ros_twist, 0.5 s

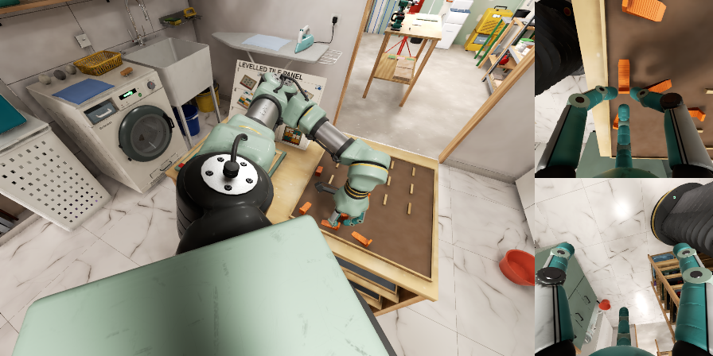R 345 -477 267, 0 0 -100, 0 100 0, 142, tips 0 -82 147, 71 41 147, -71 41 147. L 366 302 64, 0 0 -100, 26 97 0, 22, tips 0 19 147, 16 -10 147, -17 -10 147. Base. Head 71 50. Camera 50 72 644, 21 61 -76, 95 -33 0

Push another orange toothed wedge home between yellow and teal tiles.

right_twist: {linear: {x: 0.000, y: 0.000, z: 0.000}, angular: {x: 0.00, y: 0.00, z: 0.00}}
right_gripper: {position: 0.142}
right_thumb: {thumb_x: 0.000, thumb_y: 0.000, thumb_z: 0.000}
right_index: {index_x: 0.000, index_y: 0.000, index_z: 0.000}
right_middle: {middle_x: 0.000, middle_y: 0.000, middle_z: 0.000}
left_twist: {linear: {x: 0.002, y: -0.003, z: -0.049}, angular: {x: 0.00, y: 0.00, z: 0.00}}
left_gripper: {position: 0.013}
left_thumb: {thumb_x: 0.000, thumb_y: -0.010, thumb_z: 0.000}
left_index: {index_x: -0.011, index_y: 0.007, index_z: 0.000}
left_middle: {middle_x: 0.010, middle_y: 0.006, middle_z: 0.000}
cmd_vel: {linear: {x: 0.000, y: 0.000}, angular: {z: 0.000}}
head: {pan: 0.00, tilt: 0.00}
